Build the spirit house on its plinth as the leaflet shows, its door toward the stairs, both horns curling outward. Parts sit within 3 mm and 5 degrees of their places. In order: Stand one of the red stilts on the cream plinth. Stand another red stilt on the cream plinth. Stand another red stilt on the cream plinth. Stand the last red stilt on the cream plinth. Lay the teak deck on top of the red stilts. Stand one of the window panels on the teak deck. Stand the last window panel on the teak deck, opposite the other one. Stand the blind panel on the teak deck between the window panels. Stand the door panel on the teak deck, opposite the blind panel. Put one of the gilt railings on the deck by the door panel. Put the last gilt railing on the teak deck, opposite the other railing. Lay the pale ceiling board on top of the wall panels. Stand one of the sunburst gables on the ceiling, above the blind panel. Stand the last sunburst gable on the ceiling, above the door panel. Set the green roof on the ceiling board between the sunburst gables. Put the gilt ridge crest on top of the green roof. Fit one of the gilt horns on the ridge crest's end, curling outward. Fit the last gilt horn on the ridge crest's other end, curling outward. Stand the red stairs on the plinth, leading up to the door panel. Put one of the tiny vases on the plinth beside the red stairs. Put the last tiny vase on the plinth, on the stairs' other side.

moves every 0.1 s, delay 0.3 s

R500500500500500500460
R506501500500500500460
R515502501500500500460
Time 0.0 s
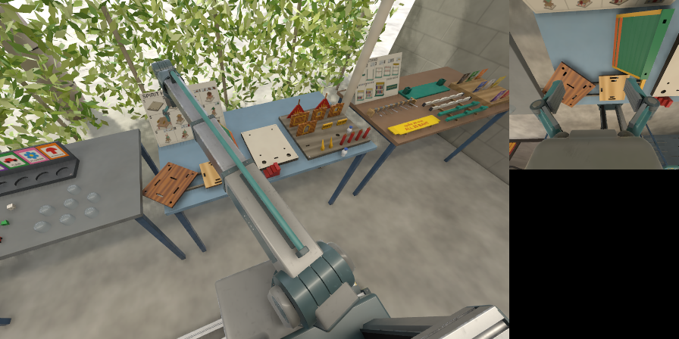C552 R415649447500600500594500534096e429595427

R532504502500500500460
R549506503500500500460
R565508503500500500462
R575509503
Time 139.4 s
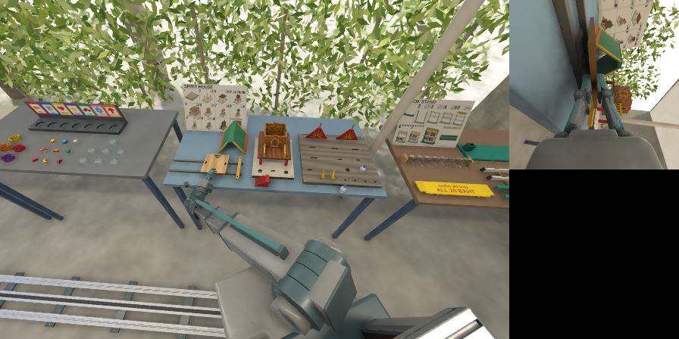C552 R441721417523515596504401515008e444699348

R500492500
R500487500
R500483500
R500476500
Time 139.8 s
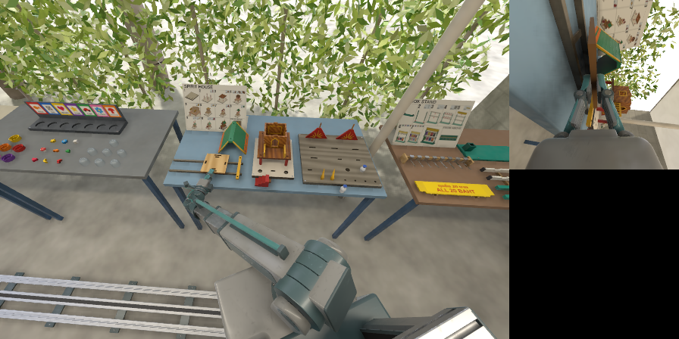C552 R441720417523516596504401515008e444698348

R500468500
R500457500
R501447500
R504441501
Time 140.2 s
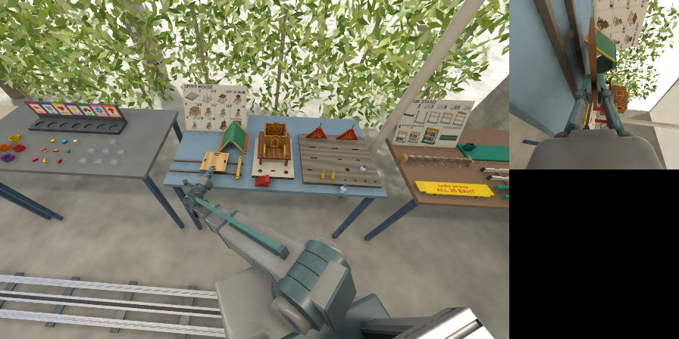C552 R441716417523516596504401515008e444693348

R509438502
R519443506502500499500
R531450509503500499500
R543462514504500499500
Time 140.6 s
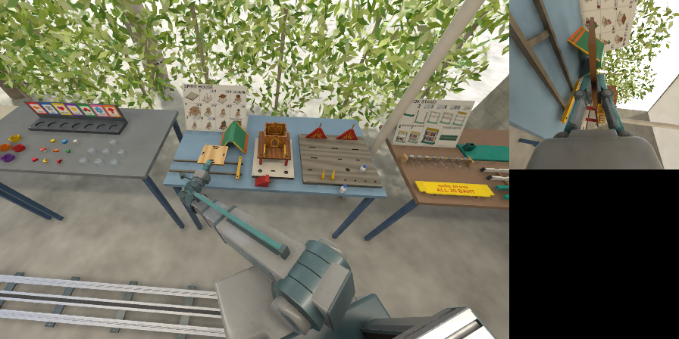C552 R441702417523516596504401516008e445679348

R552473516504500499500
R558483518504500499500
R561489518504500499500
R561492518504500499500
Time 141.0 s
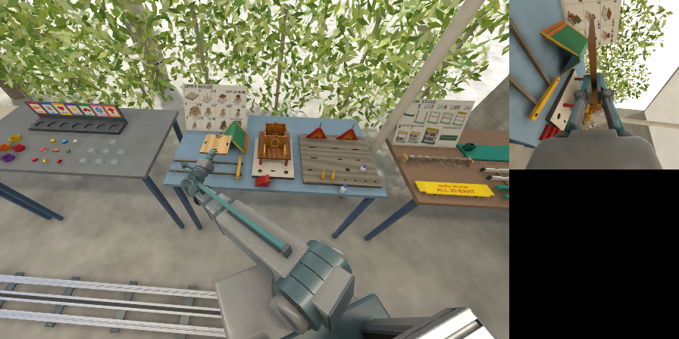C552 R450682420523514596503401514008e453665349

R561492518504501499500
R561492518504501499500
R561492518
R561492518503500500500
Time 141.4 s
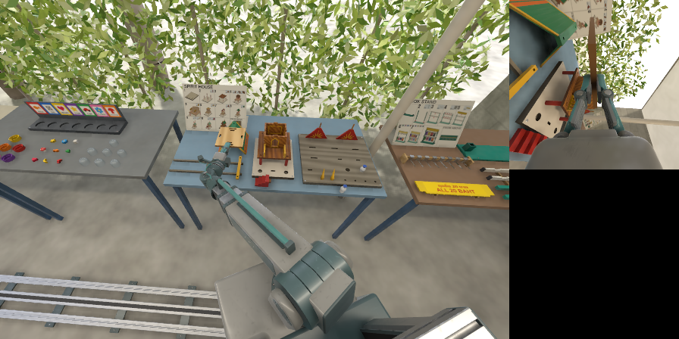C552 R470677426523510597502400510008e471662352

R561492518504500500500
R562492518504501499500
R561493518504501499500
R560493518503501499500
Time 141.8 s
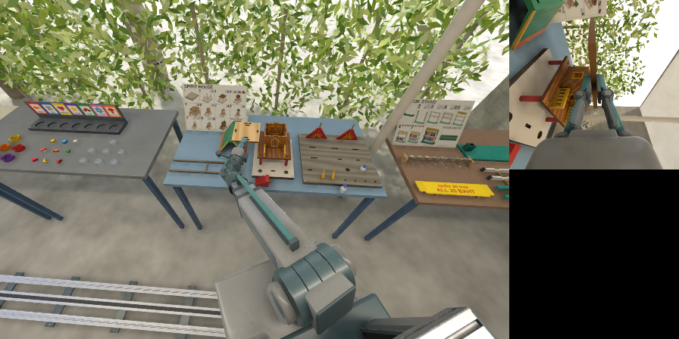C552 R488674432524507597501400506008e488661357

R557493517503501499500
R549494515503501499500
R540496512
R527504508502500500500
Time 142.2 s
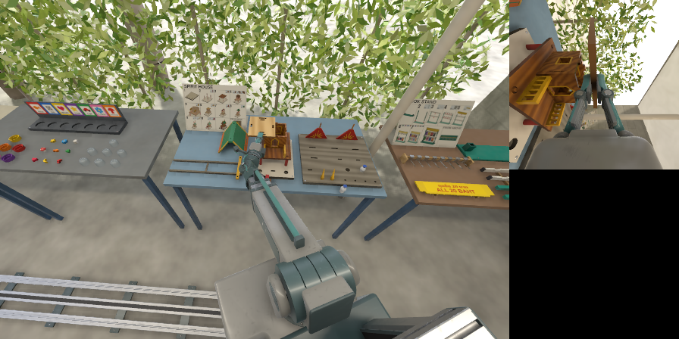C552 R511672439524502597501400502008e505661361

R516512505
R508518502
R503519501
R501516500
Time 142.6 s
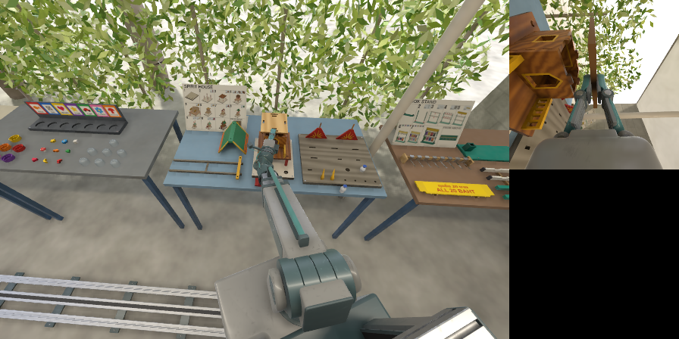C552 R526670443524499597500400499008e516661365

R500512500
hold
hold
hold
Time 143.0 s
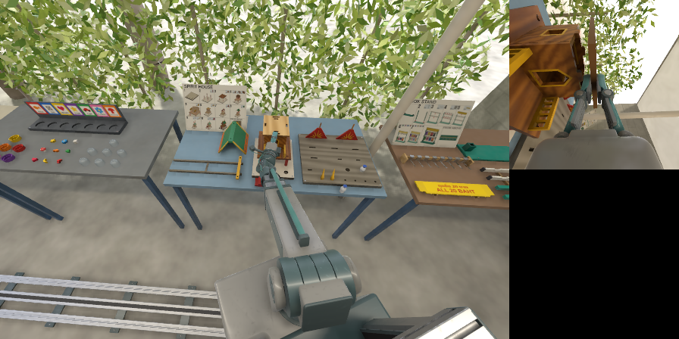C552 R528677444524499597500400499008e518667366

hold
R500500500
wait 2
R500501500
R499503501
R499505502
R499506503501501499500
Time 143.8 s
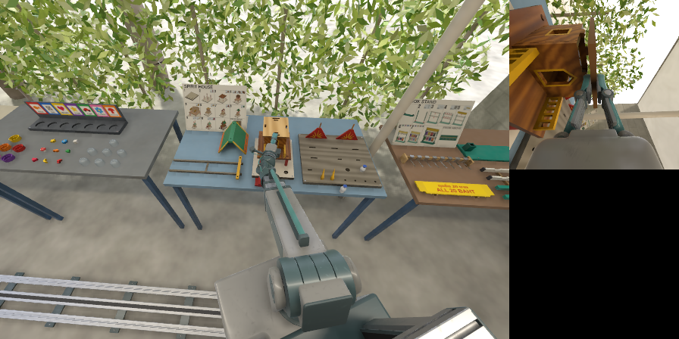C552 R528678444524499597500400499008e518668366

R500506502
R500507501
R500507500500500500500
R500507500
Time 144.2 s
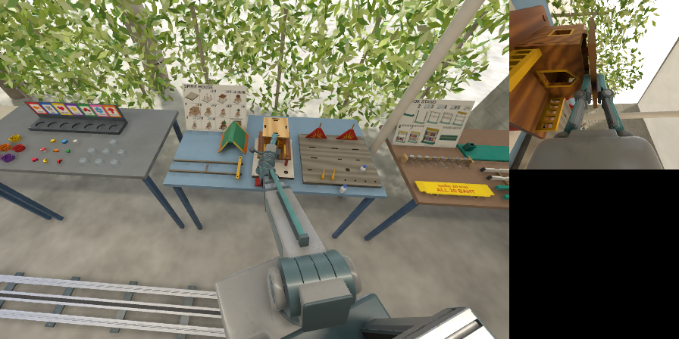C552 R528679444524499597500400499008e518669367

R500506500
hold
hold
hold
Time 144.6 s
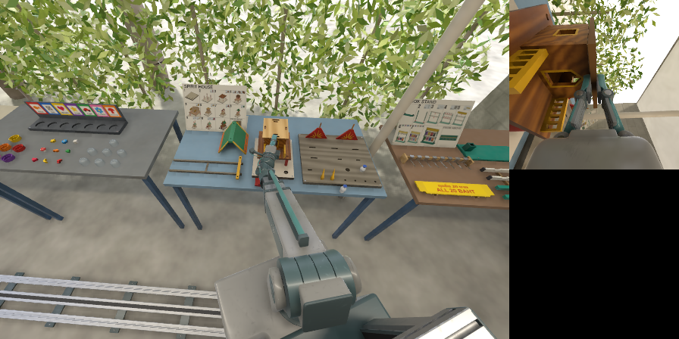C552 R528682445525498597499400499008e517672367

R500500500500500500500
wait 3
R500500500500500500524
hold
hold
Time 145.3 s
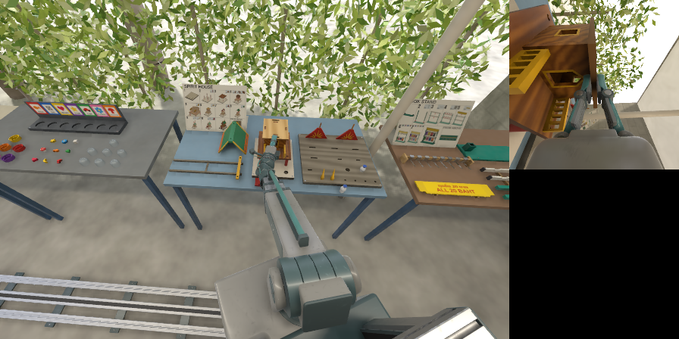C552 R528682445525498597500400498008e517672367

hold
hold
hold
hold
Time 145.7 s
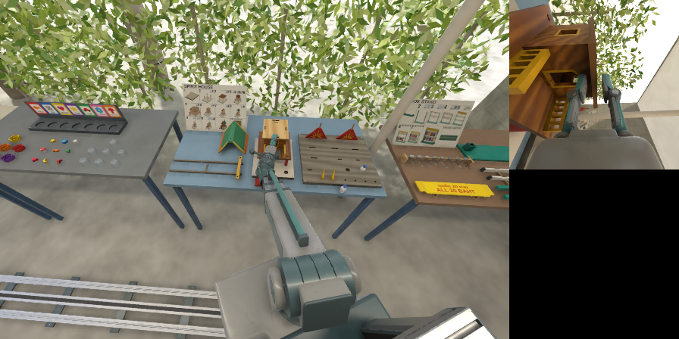C552 R528682445525498597500400498032e517672367

R499501496
R498501490
R495501481499500500500
R493499474
R494487476
R497473483500500500494
